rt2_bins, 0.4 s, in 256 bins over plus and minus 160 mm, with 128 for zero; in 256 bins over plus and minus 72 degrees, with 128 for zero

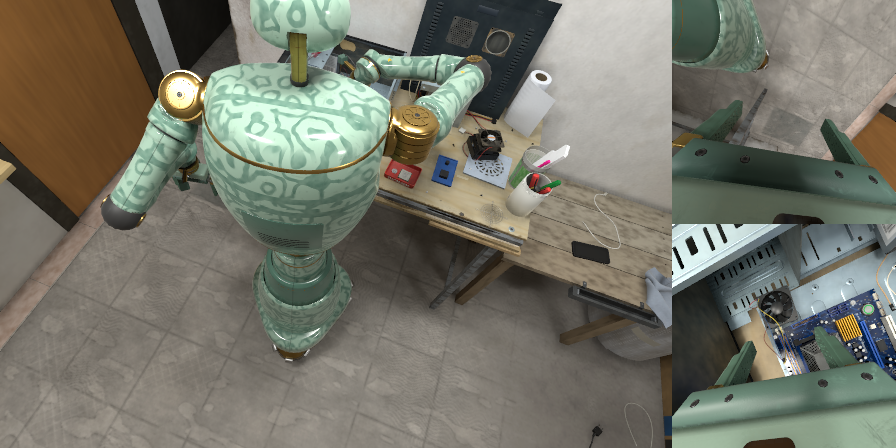R 431 -56 1015, 14 41 -90, 92 -38 -3, 82. L 116 370 835, -1 -1 -100, 1 100 -1, 110. Base. Camera -550 -116 1934, 49 0 -87, 14 -99 8

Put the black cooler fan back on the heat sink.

0 132 147 97 130 125 137 64 128 128 128 128 128 128 0 128 128 128
